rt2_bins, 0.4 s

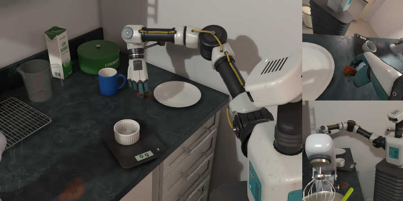R 350 -566 67, -8 -7 -99, 3 100 -7, 22, tips 16 29 123, 24 66 125, 7 66 124, -10 40 61, -21 40 55. Camera 442 571 817, -9 -82 -57, -99 10 1

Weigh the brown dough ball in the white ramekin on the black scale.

0 149 189 155 127 122 91 195 128 126 128 128 128 128 128 128 128 128 129 130 127 128 128
